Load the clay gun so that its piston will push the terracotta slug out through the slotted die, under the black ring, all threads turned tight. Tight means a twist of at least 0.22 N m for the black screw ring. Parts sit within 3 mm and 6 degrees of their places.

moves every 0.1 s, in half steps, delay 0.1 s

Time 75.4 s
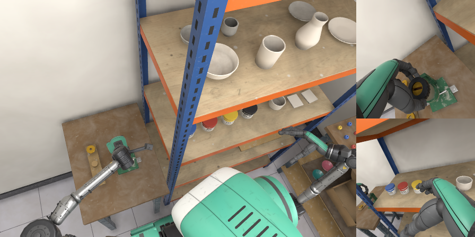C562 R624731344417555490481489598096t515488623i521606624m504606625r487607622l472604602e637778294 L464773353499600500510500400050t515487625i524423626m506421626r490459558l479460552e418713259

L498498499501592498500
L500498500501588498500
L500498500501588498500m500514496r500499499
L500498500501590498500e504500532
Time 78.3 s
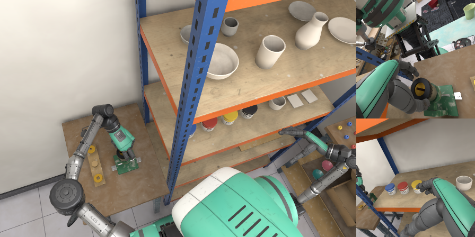C562 R624731344417555490481489598096t515488623i521606624m504606625r487607622l472604602e637778294 L463770352500600500430500571069t519495625i524411626m506411626r490458559l478459554e431714293

L500456474500472500500t496508500r500501505l501501504e474478454
L506452461500466500500l501501504e469480446
L511454453500462500500r500499503l500499503
L514456447500460500500r500500502l500500502
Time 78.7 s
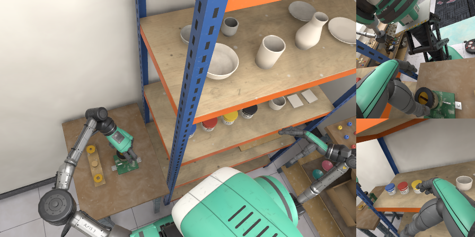C562 R624731344417555490481489598096t515488623i521606624m504606625r487607622l472604602e637778294 L464761345500600501416499554085t516503625i524403626m506403626r490459564l479461558e425710282

L516456446498460499500i500501500
L517460444498460499500
L518462442498460499500r500500501
L517464444501462498500
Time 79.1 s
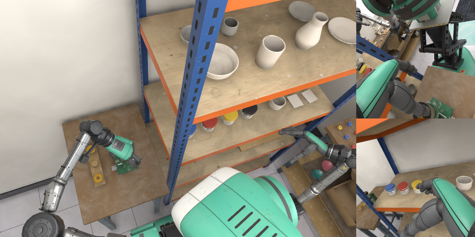C562 R624731344417555490481489597096t515488623i521606624m504606625r487607622l472604602e637778294 L468752333499600500404499527085t515503625i524404626m506403626r490460566l478461559e419709265

L517466451501466498500
L515474461498472499500
L510480472498480499500
L507488483498488499500
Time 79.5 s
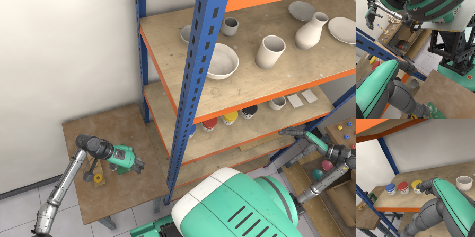C562 R624731344417555490481489597096t515488623i521606624m504606625r487607622l472604602e637778294 L471747325500600500400500507085t515503625i524404626m506403626r490460566l478461559e418711253

hold
hold
L500500500500500500500
hold
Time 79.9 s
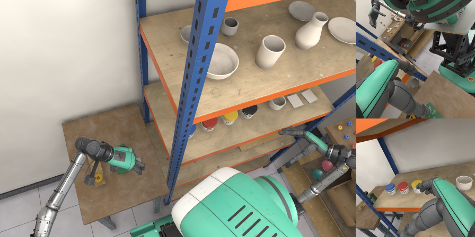C562 R624731344417555490481489598096t515488623i521606624m504606625r487607622l472604602e637778294 L471746324500600500400500505085t515503625i524404626m506403626r490460566l478461559e418711252

hold
hold
hold
hold
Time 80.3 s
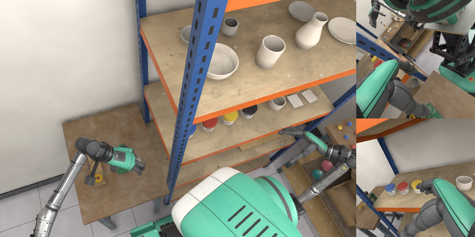C562 R624731344417555490481489598096t515488623i521606624m504606625r487607622l472604602e637778294 L471746324500600500400500504085t515503625i524404626m506403626r490460566l478461559e418711252

hold
hold
hold
hold
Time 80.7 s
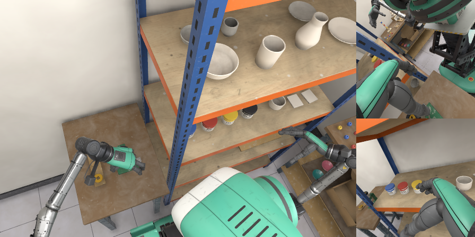C562 R624731344417555490481489598096t515488623i521606624m504606625r487607622l472604602e637778294 L471746324500600500400500504085t515503625i524404626m506403626r490460566l478461559e418711252

done
